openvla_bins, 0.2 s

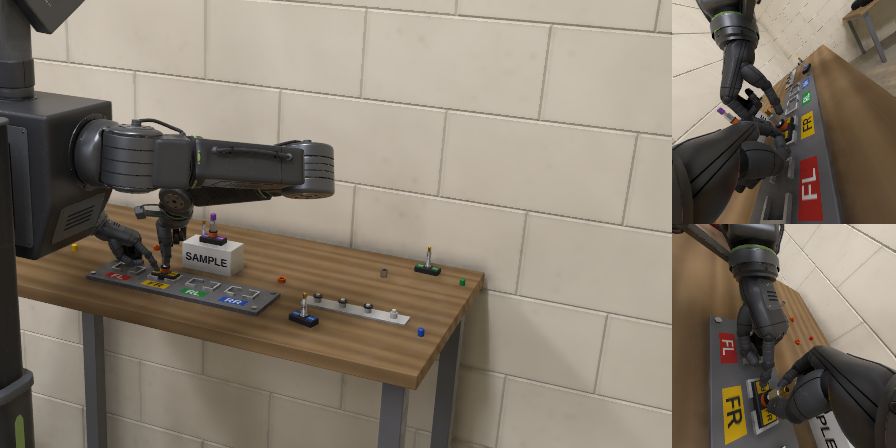R -354 69 1797, -5 95 31, -35 -31 88, 8, tips 14 25 105, 13 54 105, 5 38 59, -8 34 52, -18 34 47. L -430 99 1824, 17 93 32, -98 18 -1, 0, tips 27 -65 79, 24 -93 102, 5 -34 54, -9 -32 49, -19 -31 46. Base. Camera 1567, 5 -95 -31

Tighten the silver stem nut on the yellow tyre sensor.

128 128 128 128 128 128 21 121 130 128 134 126 128 128 128 128 128 128 128 128 128 128 128 128 128 128 128 128 0 128 128 128 128 128 128 128 128 128 128 128 128 128 128 128 128 128 128
